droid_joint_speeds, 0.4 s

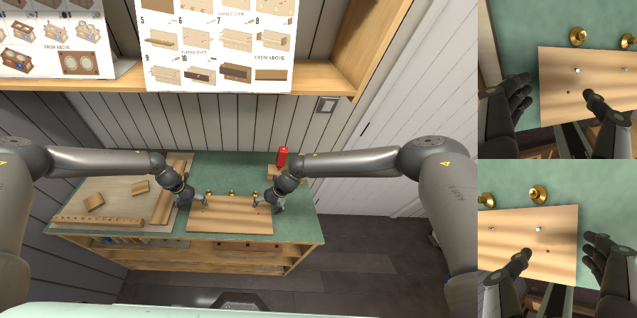R joints 84 28 -123 91 -40 -2 -119, 520 -104 913, 5 24 -97, 2 -97 -24, 83, tips 0 -52 145, 23 49 147, 0 49 147, -23 50 147. L joints 85 43 -124 93 -39 1 -133, 519 222 914, 6 -25 -97, -2 -97 24, 84, tips 0 52 145, 23 -49 147, 0 -50 147, -23 -50 147. Torso joints 916. Base. Head 2 47. Camera 135 4 1642, 68 3 -73, 4 -100 0

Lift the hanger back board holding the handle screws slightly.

[-0.09, -0.03, 0.00, -0.07, -0.02, 0.08, -0.01, 0.34, 0.000, 0.000, 0.000, 0.000, 0.000, 0.000, 0.000, 0.000, 0.000, 0.000, 0.000, 0.000, -0.08, -0.06, -0.01, -0.08, -0.02, 0.05, 0.02, 0.33, 0.000, 0.000, 0.000, 0.000, 0.000, 0.000, 0.000, 0.000, 0.000, 0.000, 0.000, 0.000, 0.002, 0.000, 0.000, 0.000, 0.00, 0.00]
